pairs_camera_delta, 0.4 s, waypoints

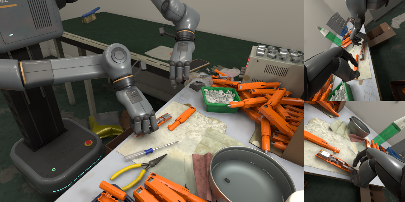R -28 87 615, -1 83 55, 59 45 -67, 1, tips 18 34 108, 25 59 109, 6 44 75, -13 40 67. L 88 -64 706, 6 88 47, 25 -47 85, 4, tips 17 -32 124, 25 -61 124, 6 -44 75, -13 -40 67. Camera 1192, 2 -82 -57

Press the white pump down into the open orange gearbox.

R: position x=+0 y=+2 z=+1 rotation rx=-0.6 ry=+0.3 rz=-0.4 grip=+1 thumb thumb_x=+0 thumb_y=+0 thumb_z=+0 index index_x=+0 index_y=-1 index_z=+0 middle middle_x=+0 middle_y=+0 middle_z=+0 ring ring_x=+0 ring_y=+0 ring_z=+0 | L: thumb thumb_x=+0 thumb_y=-1 thumb_z=+0 index index_x=+0 index_y=+0 index_z=+0 middle middle_x=+0 middle_y=+0 middle_z=-1 ring ring_x=+0 ring_y=+0 ring_z=+0
